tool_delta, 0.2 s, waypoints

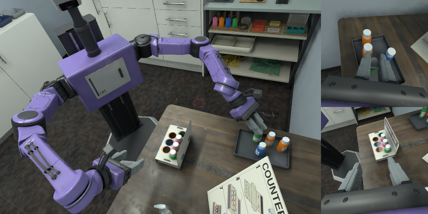R -191 571 297, 39 64 66, 86 0 -51, 60. L 268 683 439, 53 62 -58, -74 0 -67, 21. Base. Camera 777, -13 74 66, 99 17 0

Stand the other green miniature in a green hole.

R500500500 L539502464500500500479 B500500500
